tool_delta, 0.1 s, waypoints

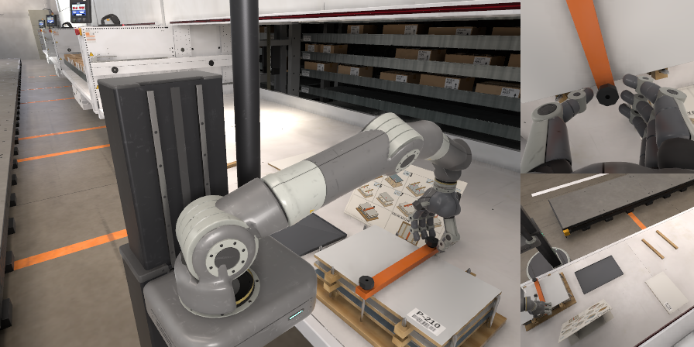R 534 621 910, 0 100 0, -29 0 96, 48, tips 0 -37 176, 30 34 178, 0 35 178, -30 34 178. Base. Camera 1342, -1 39 92, 100 1 0

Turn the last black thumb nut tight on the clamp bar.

R500500500500500450491t500505500i500495500m500495500r500495500 B501500500
